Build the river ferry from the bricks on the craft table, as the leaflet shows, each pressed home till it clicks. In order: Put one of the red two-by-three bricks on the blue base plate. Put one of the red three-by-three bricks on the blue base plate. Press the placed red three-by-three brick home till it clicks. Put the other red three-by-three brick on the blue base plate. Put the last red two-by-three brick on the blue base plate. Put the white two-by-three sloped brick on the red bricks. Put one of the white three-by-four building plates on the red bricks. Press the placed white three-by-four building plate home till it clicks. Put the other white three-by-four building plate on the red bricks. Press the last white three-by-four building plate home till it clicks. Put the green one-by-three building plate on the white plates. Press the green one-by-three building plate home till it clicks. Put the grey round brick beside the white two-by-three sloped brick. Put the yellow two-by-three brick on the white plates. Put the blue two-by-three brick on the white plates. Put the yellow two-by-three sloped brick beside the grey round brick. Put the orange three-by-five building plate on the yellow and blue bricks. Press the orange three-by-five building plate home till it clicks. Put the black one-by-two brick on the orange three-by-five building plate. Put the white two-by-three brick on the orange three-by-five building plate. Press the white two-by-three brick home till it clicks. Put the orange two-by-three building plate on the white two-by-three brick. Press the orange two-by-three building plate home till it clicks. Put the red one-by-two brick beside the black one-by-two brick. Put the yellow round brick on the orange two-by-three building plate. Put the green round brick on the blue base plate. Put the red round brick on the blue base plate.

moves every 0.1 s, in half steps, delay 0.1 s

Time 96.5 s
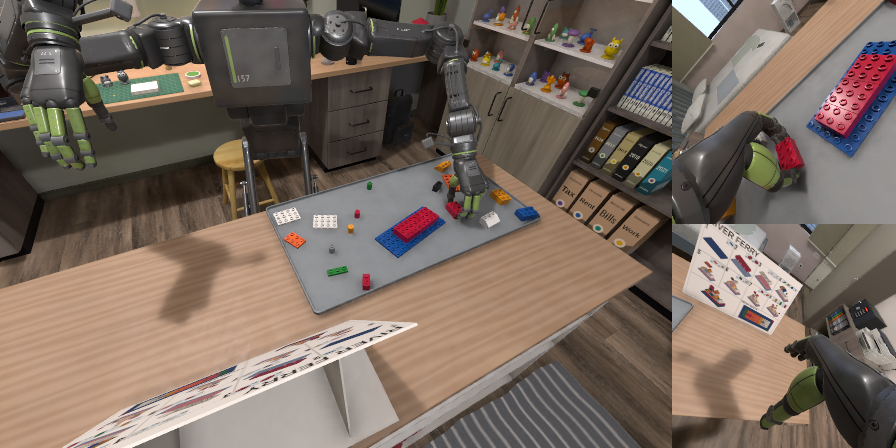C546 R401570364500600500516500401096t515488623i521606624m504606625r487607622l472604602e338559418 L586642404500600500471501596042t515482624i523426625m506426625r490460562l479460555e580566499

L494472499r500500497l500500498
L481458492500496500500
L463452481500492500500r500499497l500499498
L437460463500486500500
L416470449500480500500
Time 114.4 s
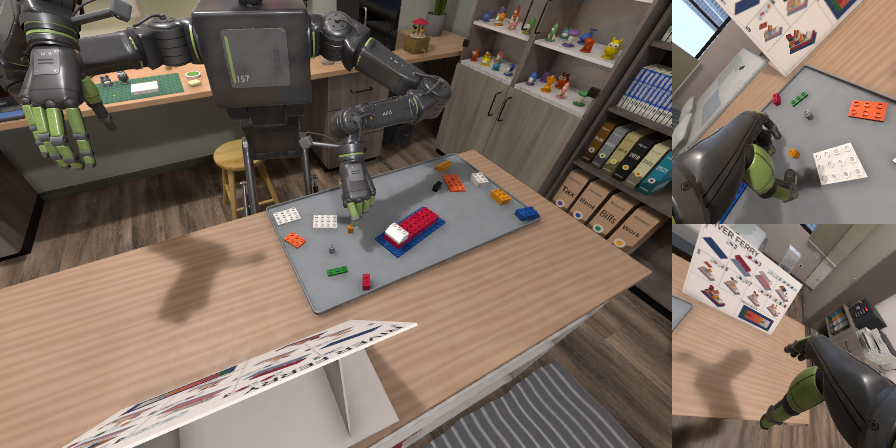C546 R401569364500600500516500401096t515488623i521606624m504606625r487607622l472604602e338559418 L507635389500600499482501598034t515487611i515419611m507456574r490460566l479461560e566589457

L445514524500524500500i500500501m499500500
L459516519498518501500
L475516514501510502500
L489512506501504502500
L498508501500502500500
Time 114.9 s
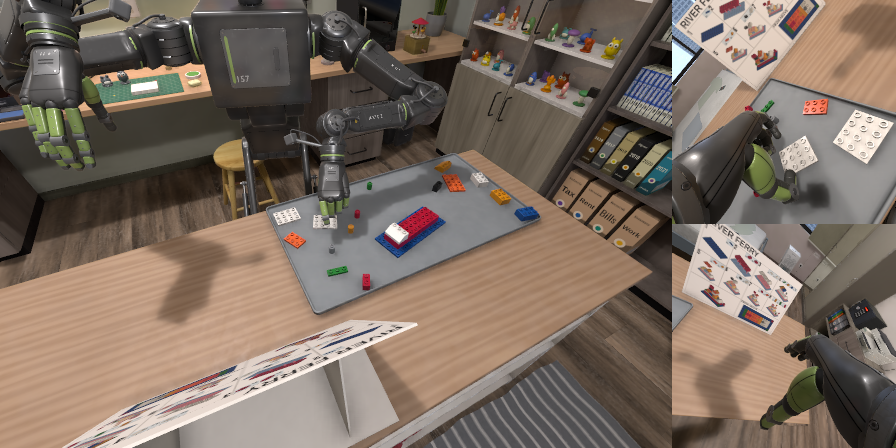C546 R401570364500600500516500401096t515488623i521606624m504606625r487607622l472604602e338559418 L495639394500600500499500600035t515487610i515419612m506456574r490460566l479461560e564592455

L501504502
hold
hold
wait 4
L502500503
hold
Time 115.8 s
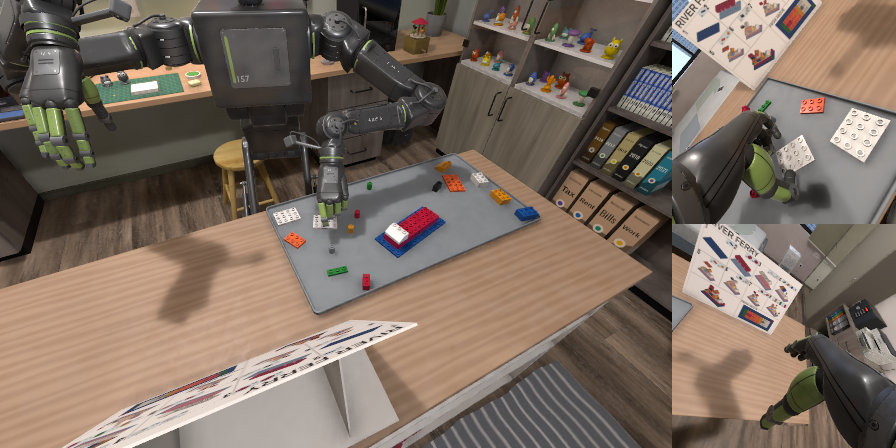C546 R401570364500600500516500401096t515488623i521606624m504606625r487607622l472604602e338559418 L496640394500600499500501600035t515487610i515419612m506456574r490460566l479461560e564592456

hold
hold
L501508502
L501520502
L501528502
L500526503
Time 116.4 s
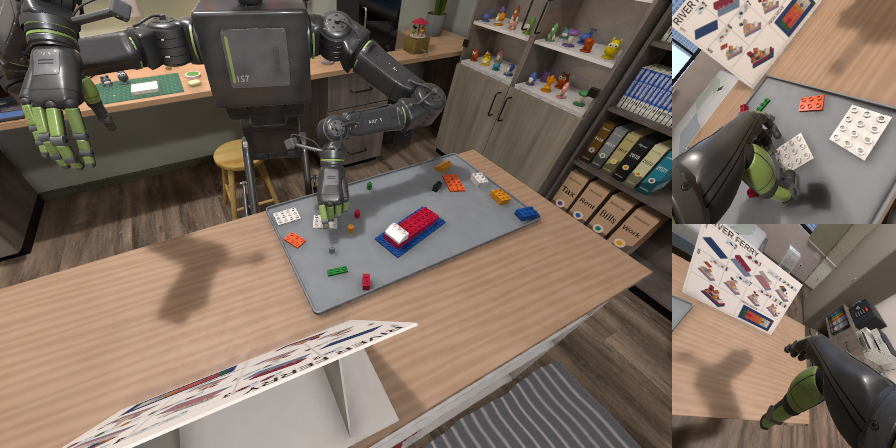C546 R401570364500600500516500401096t515488623i521606624m504606625r487607622l472604602e338559418 L496643394500600500500500600035t515487610i515419612m506456574r490460566l479461560e564594457

L500520503
L501512502t501495496i501505496
L501508502
hold
L500502503t501495499i501504499
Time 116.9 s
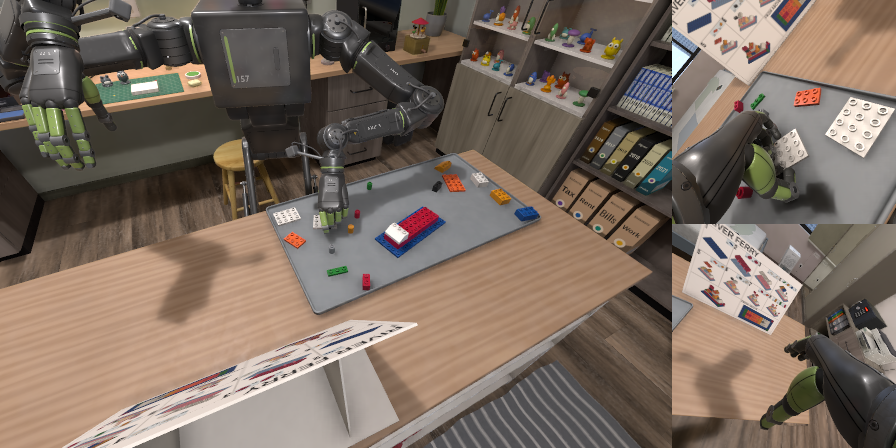C546 R401570364500600500516500401096t515488623i521606624m504606625r487607622l472604602e338559418 L496648394500600499500501600029t516483607i516423608m506456574r490460566l479461560e563596457

Lt500498499i500503499
Lt500494499i501507498m500500497r500500498l500500498
Lt500490498i501510497r500500497l501500497
Lt501489498i502511497m500500497
Li502512497m500500497r500500497l501499497
Lm500500497r500500497
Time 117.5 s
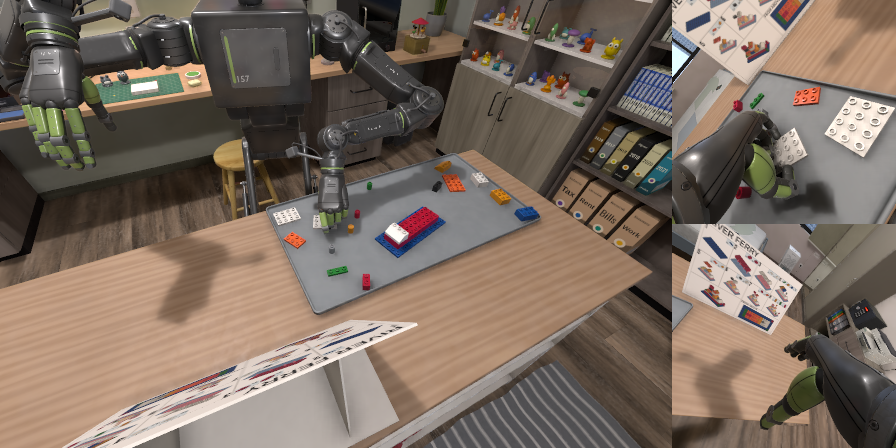C546 R401570364500600500516500401096t515488623i521606624m504606625r487607622l472604602e338559418 L496648394500600499500501600026t516481606i516424607m506456571r490460563l479461557e563596457

Lm500500497l500500498
L500498503m501500497r500500497l500500498
L500492503
L502480503m500500497r500499497l500499498
L510460500498498501500
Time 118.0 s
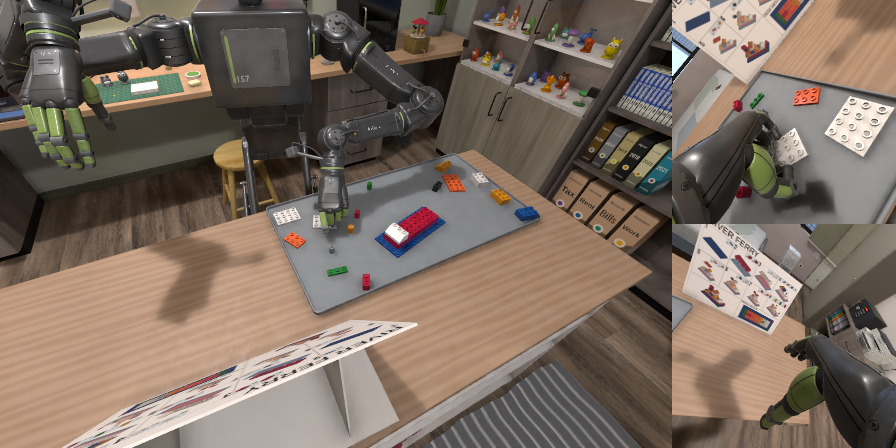C546 R401570363500600500516500401096t515488623i521606624m504606625r487607622l472604602e338559418 L496647394500600500500500600026t517481607i517424607m507456567r490460559l479460553e563595457

L522444496498492501500i501511497m500500497l500499498
L550440492498482501500m500499498r500499499
L577442489500472503500e530456523
L601458484500462503500e533458533
L617476481500456503500r499499499l500499499e529470541
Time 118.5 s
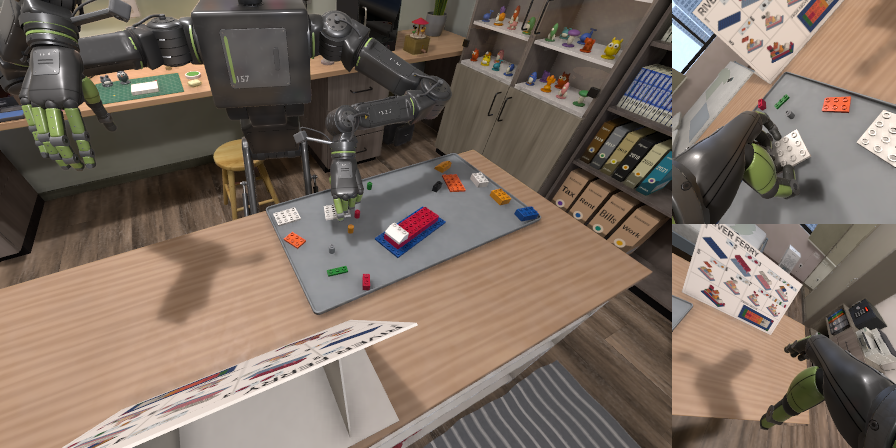C546 R401570364500600500516500401096t515488623i521606624m504606625r487607622l472604602e338559418 L509633392499600499484501599027t517481607i516424608m506455563r490458557l478459551e570586462

L624490481500456503500e524476542
L624496481500456503500e521478537
L621500481498456501500
L612504482498458501500
L574518489498472501500
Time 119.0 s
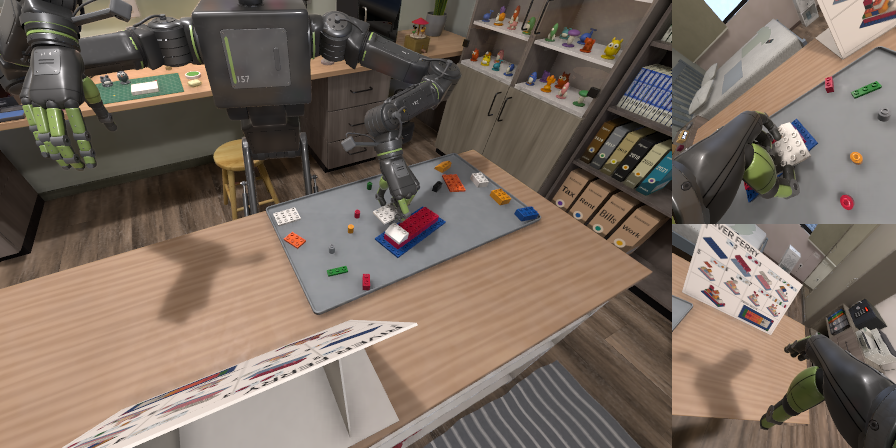C546 R401570364500600500516500401096t515488623i521606624m504606625r487607622l472604602e338560418 L542632386496600497445500583027t517481607i516424608m506455563r490457556l478458551e575581472

L536528495498486501500
L512526499499494498500
L501516502
L497508502
hold
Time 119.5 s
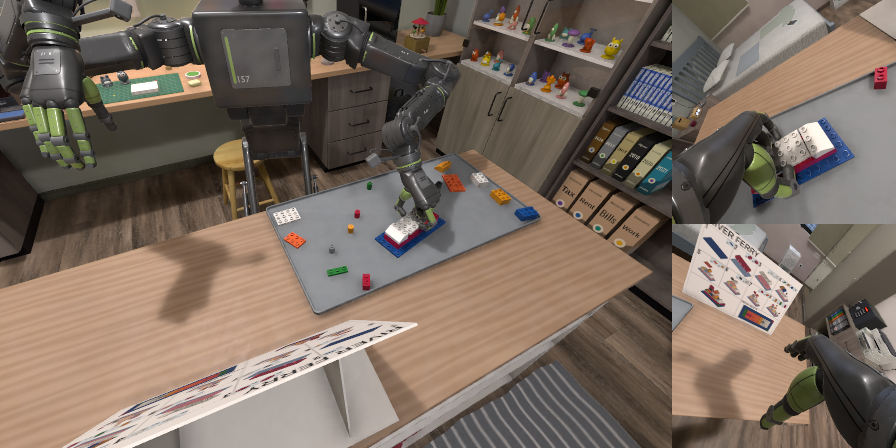C546 R401570364500600500516500401096t515488623i521606624m504606625r487607622l472604602e338560418 L550638384496600496436501577027t517481607i516424608m506455563r490457556l478458551e575583473

L500500503
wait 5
L498498501
hold
hold
hold
L497498502493504508500
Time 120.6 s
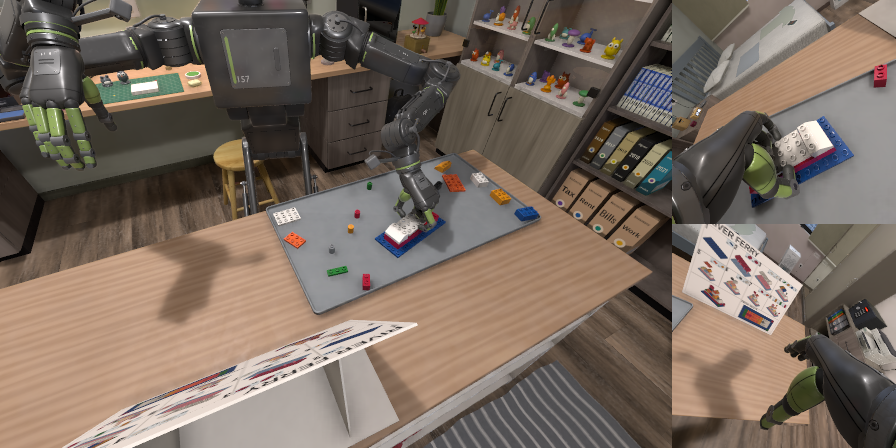C546 R401570364500600500516500401096t515488623i521606624m504606625r487607622l472604602e338560418 L550638385496600496436501577027t517481607i516424608m506455563r490457556l478458551e575583473

L497500502488506514500
L500500503491504512500t500489497r500499500
L500500500
L500502500
L498502501
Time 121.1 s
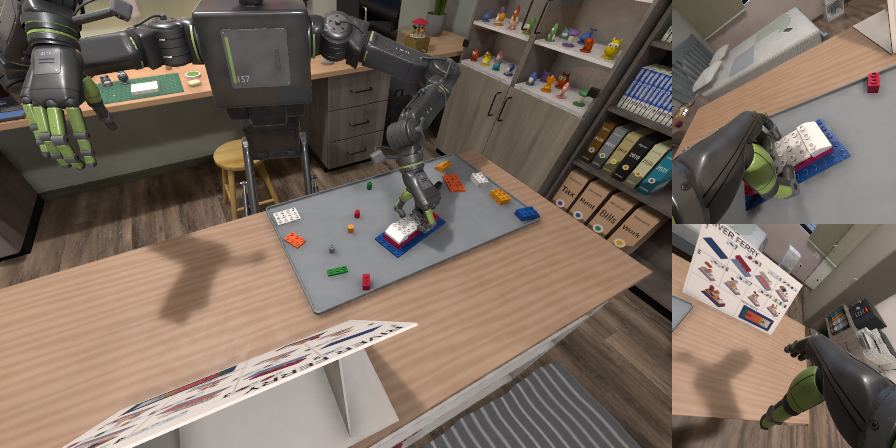C546 R401569364500600500516500401096t515488623i521606624m504606625r487607622l472604602e338560418 L549639384489599491439500579027t517481607i516424608m506455563r490457556l478458550e576582476

L498502501
L498502501
L500506503
L500508503
hold
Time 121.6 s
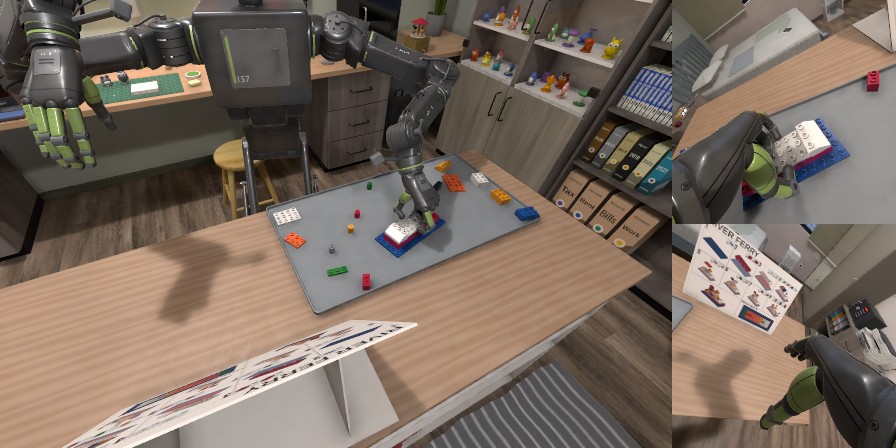C546 R401569364500600500516500401096t515488623i521606624m504606625r487607622l472604602e338560418 L549640384489599490439501579027t517481607i516424608m506455563r490457556l478458550e576582476

hold
hold
L500502503t499491498i501508498
L500498503t500497499i501503499
L500496503t499501500i500499500
Lt499503501i500497500
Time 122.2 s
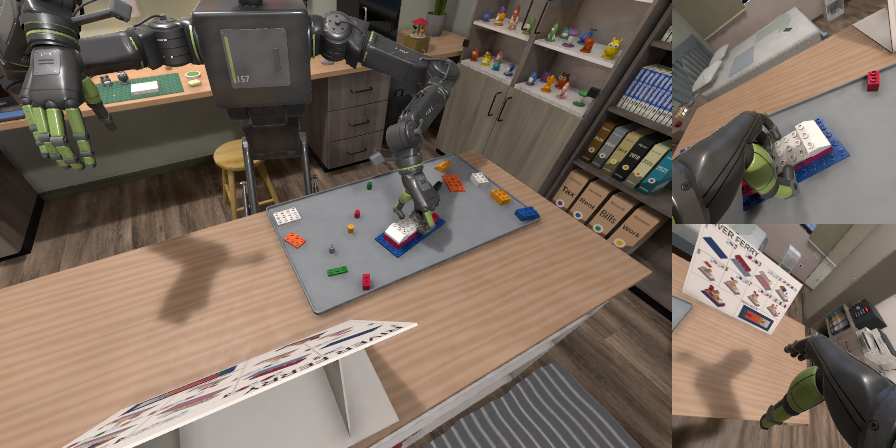C546 R401570363500600500516500401096t515488623i521606624m504606625r487607622l472604602e338560418 L549640384489599491439500579027t517482607i516424607m506455563r490457556l478458550e576582476

hold
L498496501t500502500m500500501
L498486501m500501505r500500503l500501501
L502478499500500497500m500500506r500502506l501502505
L516482485507500490500m500500506r500504505l501503505
